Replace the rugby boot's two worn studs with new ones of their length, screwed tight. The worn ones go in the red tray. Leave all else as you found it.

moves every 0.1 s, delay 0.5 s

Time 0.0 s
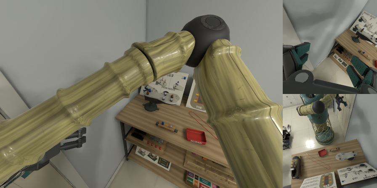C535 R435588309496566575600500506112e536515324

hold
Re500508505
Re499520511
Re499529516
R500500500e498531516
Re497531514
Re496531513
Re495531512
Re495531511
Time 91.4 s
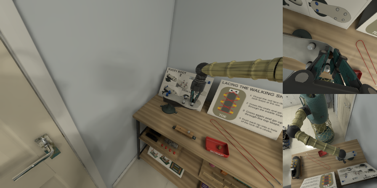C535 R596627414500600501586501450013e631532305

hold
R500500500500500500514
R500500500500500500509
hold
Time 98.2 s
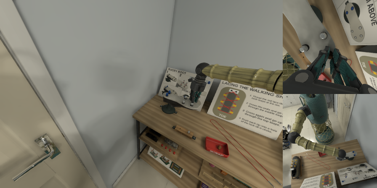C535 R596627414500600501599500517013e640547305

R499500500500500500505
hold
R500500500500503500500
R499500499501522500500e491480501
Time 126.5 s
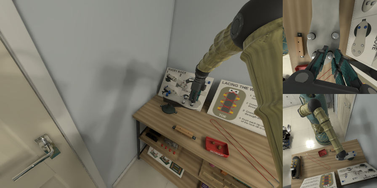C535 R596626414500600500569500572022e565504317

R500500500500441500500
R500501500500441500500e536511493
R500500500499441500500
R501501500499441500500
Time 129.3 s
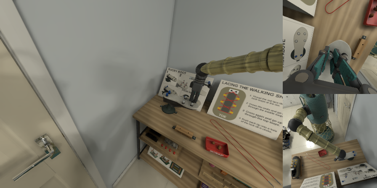C534 R596627415499600500433500426013e617518308

R501500500500559499500
R501500500500559499500e465490506
R501500500500559499500
R501500500500560499500
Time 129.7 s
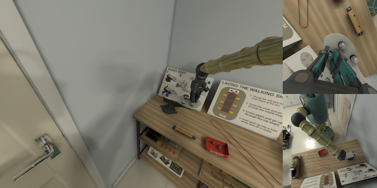C535 R596628414499600500400499505013e606511310

R501500500500560499500e462495507
R500500500500560499500
R501500500500559499500
R500500500500559499500e463502508
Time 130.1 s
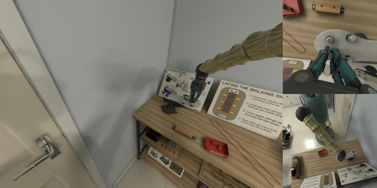C535 R596628414499600500441499581013e592506312

R500500500500559499500
R500500500500559499500
R500500500500557499500
R500500500500537499500
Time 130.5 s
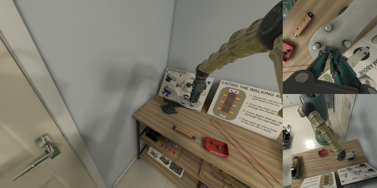C535 R596628414499600500528500596013e576504315

R500500500500513499500
R500500500500502499500
hold
R500500500500500499514
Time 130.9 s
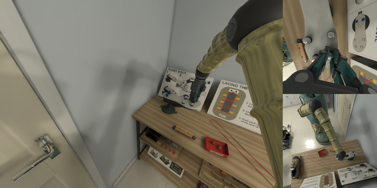C535 R596628414499600500592501538013e560506319

R500500500500500499509
hold
hold
R499499500500497500500
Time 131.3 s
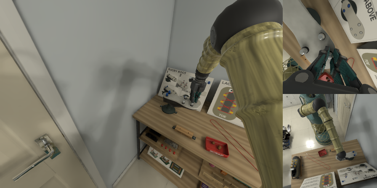C535 R596628414499600500600501506013e554508320

R500499500500477500500
R501500499500454500500e529492493
R501500499499443500500
R501500500499441500500
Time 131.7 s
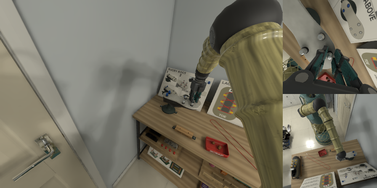C535 R596628414500600500600500506023e554508320

R499500500500441500500e539496491
R499500500500441500500
R501499500499441500500
R500499500499441500500
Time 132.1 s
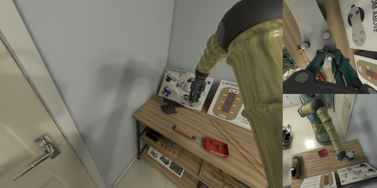C535 R597628414500600500592500540022e560506318

R499500500499441500500e539505492
R500500500499441500500
R501500500499441501500
R500500500499441501500
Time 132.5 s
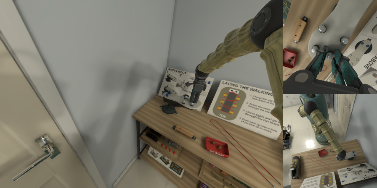C535 R596628414500600500526500597022e576504315

R499500500499441500500
R499499500500441500500e533514494
R500500499499441500500
R501500499499441500500
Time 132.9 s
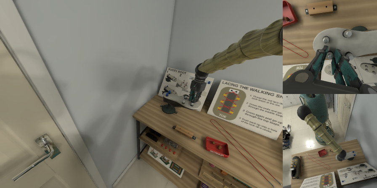C535 R596627414501600500441500580022e591506312

R499500500499442500500e527517496
R498500500499443500500
R500500500499444501500
R500500500499444501500e522519497
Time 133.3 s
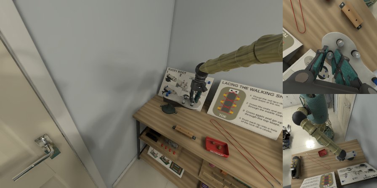C535 R596627415500600500400500503022e606511309

R499500500500445500500
R499501500500446500500
R499500500499458500478e513513498
R500500500499480500500
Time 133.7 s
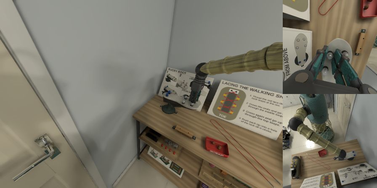C535 R596627414501600500434500425023e617518308

hold
hold
R500500500501513500500
R500500500501534500500
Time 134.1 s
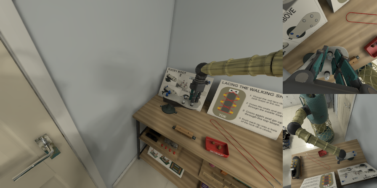C535 R596627414500600500512500401022e625525306

R500500500501549500500e485486502
R500500500501556499500
R501500500501557499500
R501500500501557500500e480483503
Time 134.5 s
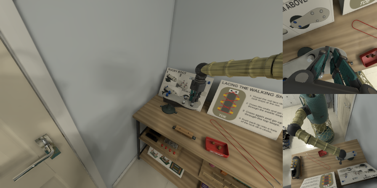C535 R596627414500600500529500404014e627528306

R501500500500557499500
R501500500500556499500
R501500500501556499500e475484504
R501500500501558499500
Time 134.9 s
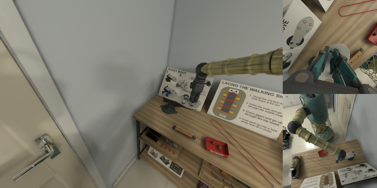C535 R596627414500600500466500406013e621522307

R501500500501559499500
R501500500500559499500e468486506
R501500500500559499500
R501500500501559499500
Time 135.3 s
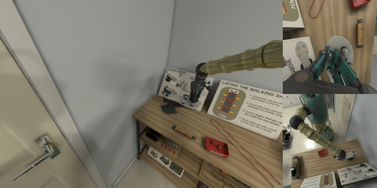C534 R596627414499600500407499464013e611514309

R501500500501559499500
R501500500500560499500e464494507
R501500500500559499500
R501500500501559499500
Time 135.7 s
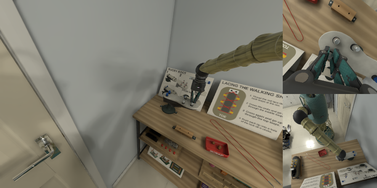C535 R596628414499600500413499550013e600509311

R500500500501559499500
R500500500500560499500e462502508
R500500500500559499500
R500500500500559499500
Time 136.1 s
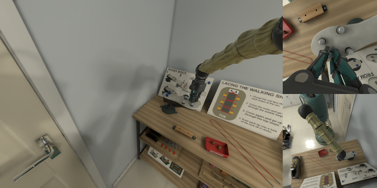C535 R596628414499600500485500599013e584505314

R500500500500555499500
R500500500500534499500
R500500500500512499500
hold
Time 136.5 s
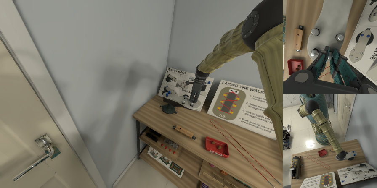C535 R596628414499600500569501573013e569505317

hold
R500500500500500499515
R500500500500500499509
hold
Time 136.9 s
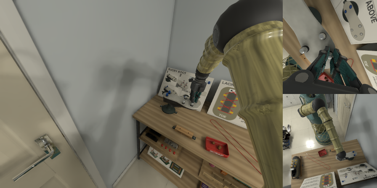C535 R597628414499600500600501508013e556507320

hold
R500499500500486500500
R500499499500463500500e524493494
R500500499500447500500
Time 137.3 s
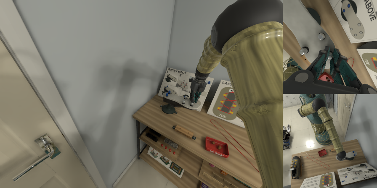C535 R596628414499600500600501506013e555507320

R501500500499441500500
R500500500499441500500e538496492
R499500500499441500500
R500499500500441500500
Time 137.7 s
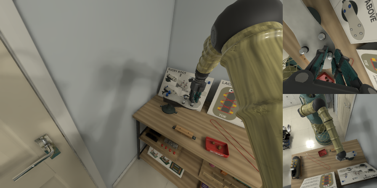C535 R597628414500600500599500514022e556507320

R500499500500441501500
R500500500499441500500e539505492
R500500500499442500500
R500500500499441500500
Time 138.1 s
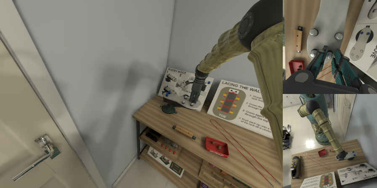C535 R596628414500600500554500584022e571504316

R500500500499441500500
R499500500499441500500e535513494
R500500500499441501500
R501500499499441501500
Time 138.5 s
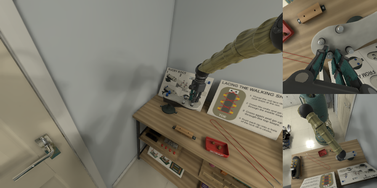C535 R596628414500600500468500595022e587505313

R500500500499441500500
R498499500500442500500e527516495
R498500500500443500500
R500500499499443500500
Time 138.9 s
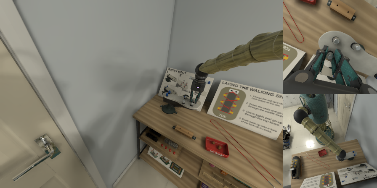C535 R596627414501600500406500534022e601509310

R500501500499444500500e522519497
R500500501499444500500
R500500500499445500500
R499499500499452500478e515515498
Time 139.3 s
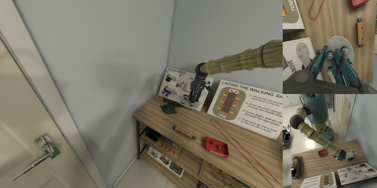C535 R596627414500600500414500448022e614516308

R499500499500471500500
hold
hold
R499500500500506500500
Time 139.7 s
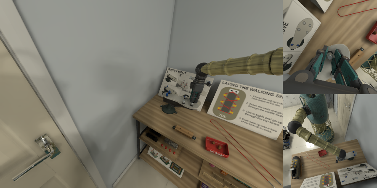C535 R596627414500600500483500401022e623524307

R499500500500525500500
R499500500501544500500
R499500500501553500500e485485502
R501500500501556500500
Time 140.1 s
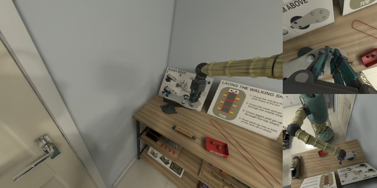C535 R596627414500600500529500404015e627528306

R501500500501557500500
R501500500500556500500e478484503
R501500500500556499500
R501500500500557499500e475484504
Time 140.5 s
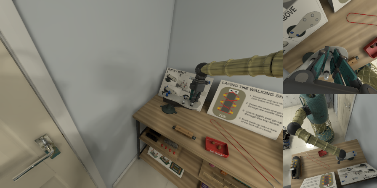C534 R596627415500600500494500400014e624524307

R501500500501557499500
R501500500501558499500
R501500500500559499500
R501500500500560499500e467487506
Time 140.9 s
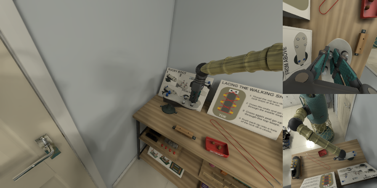C534 R596627414499600500421499438013e616517308

R501500500501559499500
R501500500501559499500
R501500500500559499500e463492507
R501500500500559499500
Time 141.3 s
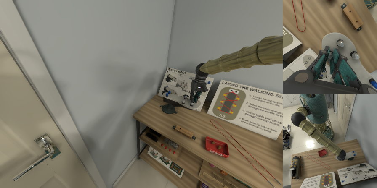C534 R596627414499600500402499520013e604511310

R501500500501559499500
R501500500500559499500e462499508
R500500500500560499500
R500500500500559499500
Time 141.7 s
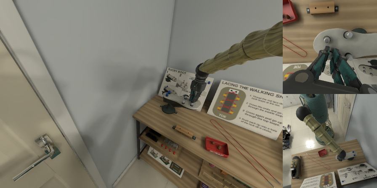C535 R596628414499600500455499589013e590506312

R500500500500559499500e463505508
R500500500500559499500
R500500500500544499500
R500500500500520499500
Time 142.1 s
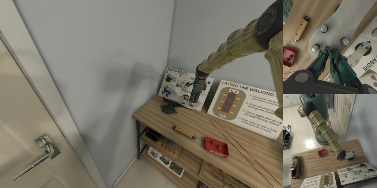C535 R596628414499600500542501591013e575504316

hold
hold
R500500500500499499515
R500500500500499499509
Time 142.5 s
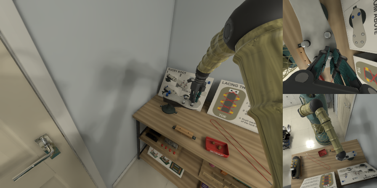C535 R596628414499600500597501524013e559506319

hold
hold
R499500500500495500500
R500500500500474500500
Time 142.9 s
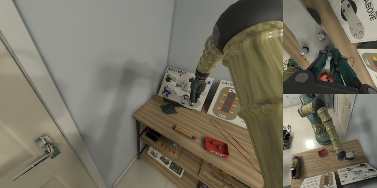C535 R596628414499600500600501506013e556507320

R501500499500453500500
R501499499499444500500e536493492
R500499500499443500500
R500500500500443500500
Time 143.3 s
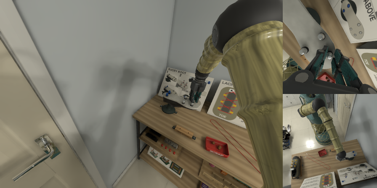C535 R597628414500600500600500507022e555507320

R499500500500443500500
R500499500499443500500e537502492
R500500500499443500500
R501500500499443500500
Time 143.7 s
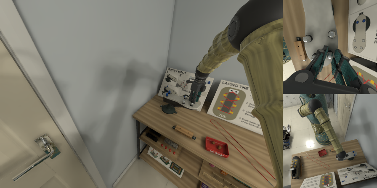C535 R596628414500600500579500562022e565505317

R500499500499443500500
R499499500499442500500e537509493
R499501500499442501500
R501501500499443501500
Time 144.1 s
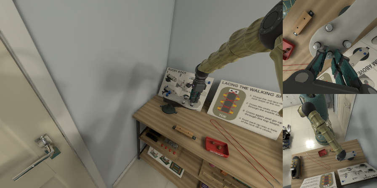C535 R596628414500600500504500600022e581504314

R500500500499443500500
R499499499499443500500e529515494
R499500500500443500500
R500501500500443500500
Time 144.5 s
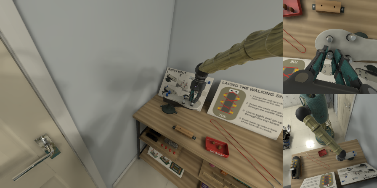C535 R596627414501600500426500567022e596507311

R499500500499442500500e525518496
R499499500499443500500
R500500500499445501500
R500500500499445500500
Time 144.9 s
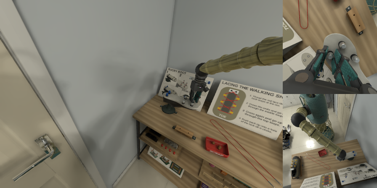C535 R596627414500600500401500487022e609513309

R499500499499445500500e518517498
R498500500499445500500
R500501500499445500500e516518498
R500500500500447500500
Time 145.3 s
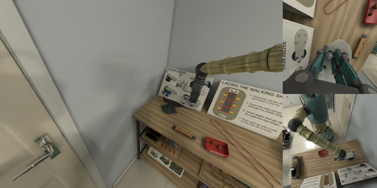C535 R596627414500600500446500416022e620520307

R500500500500448501478
R499499500499461500500
R499500500499483500500e504507500
hold
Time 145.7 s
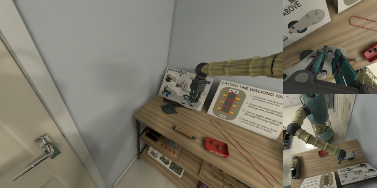C535 R596627414500600500526500403022e627527306

hold
hold
R500500500501522500500
R500500500501544500500
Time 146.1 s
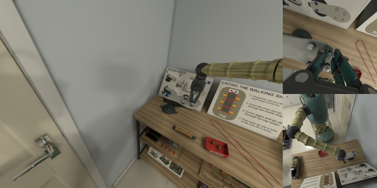C534 R596627415500600500583500445015e631533306

R500500500501553500500e489486501
R500500500501554499500
R500500500501555499500
R500500500501555499500e485484502
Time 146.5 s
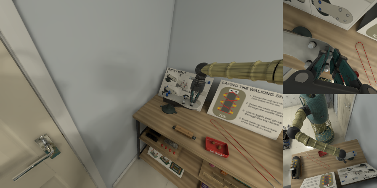C535 R596627414500600500585500447013e632534306

R500500500501555499500
R501500500501554500500
R501500500501556500500
R501500500501557499500e478483503
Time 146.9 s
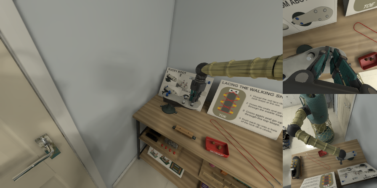C535 R596627414499600500528500404013e627528306

R501500500500557499500
R501500500500557499500
R501500500501558499500e472483505
R501500500501558499500
